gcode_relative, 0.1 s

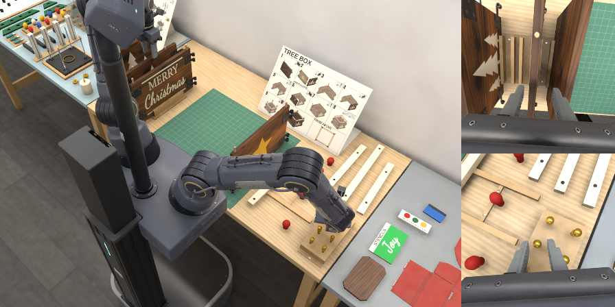R 343 -505 71, 43 26 -87, 51 -86 0, 30. L 407 444 261, -1 0 -100, 1 -100 0, 46. Base. Camera -450 -743 1313, 49 42 -77, 66 -75 1

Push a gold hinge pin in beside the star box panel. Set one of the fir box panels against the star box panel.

T1 G91 G1 X0.9 Y0.7 Z-1.6
T2 G91 G1 X0.1 Y2.3 Z-14.1
